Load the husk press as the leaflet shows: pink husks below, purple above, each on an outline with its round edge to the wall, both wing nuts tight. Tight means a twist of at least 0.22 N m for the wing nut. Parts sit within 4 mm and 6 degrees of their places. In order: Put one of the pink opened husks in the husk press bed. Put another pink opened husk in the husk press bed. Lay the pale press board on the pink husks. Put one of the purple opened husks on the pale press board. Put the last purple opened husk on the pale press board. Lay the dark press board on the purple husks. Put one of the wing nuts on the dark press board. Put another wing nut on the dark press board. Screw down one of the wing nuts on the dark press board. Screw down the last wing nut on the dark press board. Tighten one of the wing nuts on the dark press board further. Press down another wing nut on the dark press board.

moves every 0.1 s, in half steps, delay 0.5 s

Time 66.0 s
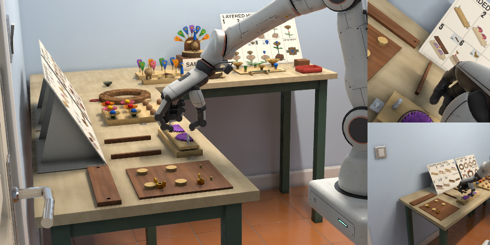C515 R497628696498600499402498478027t524532655i524600656m509562605r486558593l469555584e605523651

R466498405492498500500
R466498403492500500500t500499501
R466500407492500500500t501499501
R462498405492500500500
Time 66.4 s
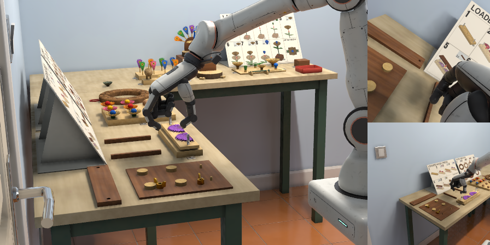C515 R488620677501600494402500479034t522529661i522605663m509562605r486557594l469555584e605523648

R453498411490500500500
R445500417490500498500
R435502429488500498500
R427502437488498500500
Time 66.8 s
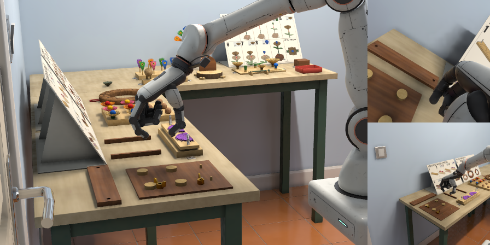C515 R480620656503599489402500478034t521528662i522605663m509562605r486557594l469555584e603523645

R421510443488498500500
R419522449488500500500
R429542461490502500500
R444556473
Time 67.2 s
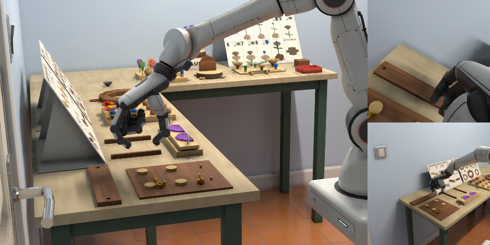C515 R469620636506598483403502478034t522528662i522605663m509562605r486557594l469555584e596525643

R466552485496500504500
R484536494
R494516498
hold
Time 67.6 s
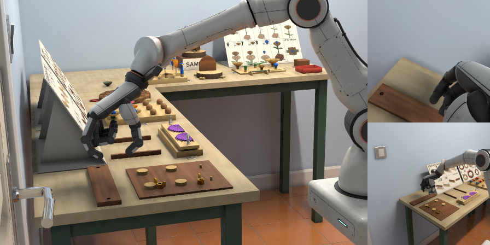C515 R452623623509597476403503476034t522528662i522605663m509562605r486557594l469555584e579532643

R502498502500502502500
hold
hold
R504510502
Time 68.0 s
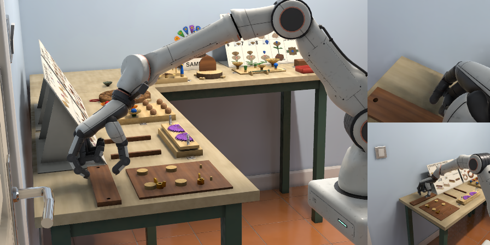C515 R445634620509596474403502476034t522528662i522605663m509562605r486557594l469555584e569538642

R506520502
R504522502
R502516502
R502510502
